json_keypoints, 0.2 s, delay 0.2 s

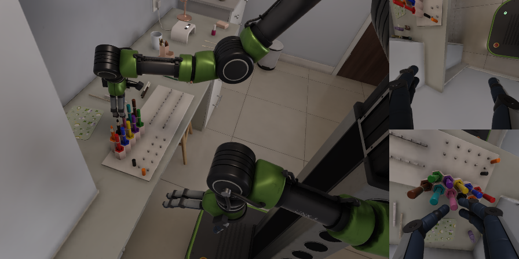R 612 -65 155, -4 11 -99, -35 93 12, 16, tips 0 -17 145, 12 16 147, -12 16 147. L 246 222 206, 47 0 -88, -88 0 -47, 126, tips 0 75 145, 12 -74 147, -12 -74 147. Base. Camera 231 463 785, 13 -65 -75, -95 -31 11
{"right": {"points": [616.8, -78.7, 274.1, 617.9, -81.9, 152.8, 605.2, -48.6, 157.2], "thumb": [0.0, -17.2, 145.4], "index": [11.5, 15.9, 146.6], "middle": [-11.5, 15.6, 146.7]}, "left": {"points": [189.8, 221.9, 312.4, 181.6, 221.5, 172.2, 310.6, 221.8, 240.8], "thumb": [0.0, 75.2, 145.4], "index": [11.5, -74.1, 146.5], "middle": [-11.5, -74.1, 146.5]}, "base": [0.0, 0.0, 0.000]}

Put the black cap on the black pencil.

{"right": {"points": [595.4, -60.2, 304.5, 597.2, -65.2, 183.0, 584.1, -27.9, 187.8], "thumb": [0.0, -19.2, 145.4], "index": [11.5, 17.9, 146.6], "middle": [-11.5, 17.6, 146.7]}}
